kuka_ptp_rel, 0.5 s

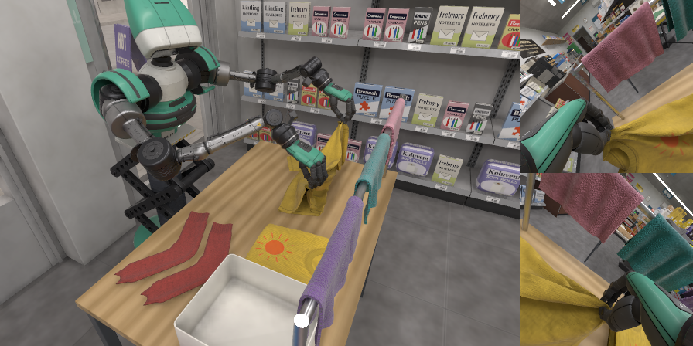R joints 81 26 -58 80 36 -75 45, 704 -109 141, 13 0 -99, 99 -1 13, 3, tips 15 39 123, 20 57 125, 5 57 125, -12 53 122, -27 54 109. L joints 81 41 -50 88 43 -74 35, 698 218 206, 20 0 -98, -98 0 -20, 0, tips 13 -48 120, 20 -56 125, 4 -55 124, -13 -51 122, -28 -52 109. Torso joints 172. Base. Camera 919 -850 666, -39 74 -55, 89 46 -2

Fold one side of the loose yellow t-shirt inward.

R: PTP_REL {A1 2.32, A2 2.24, A3 2.66, A4 4.24, A5 0.02, A6 -2.39, A7 -0.67}
R: GRIP(0.0)
